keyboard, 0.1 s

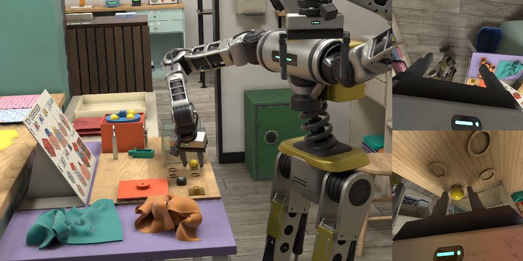R -33 664 1970, 12 88 45, -97 0 25, 45. L 234 253 1307, 0 100 0, -100 0 7, 110. Base. Camera 697, -1 27 96, 100 4 0

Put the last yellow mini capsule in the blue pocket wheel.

R> x18
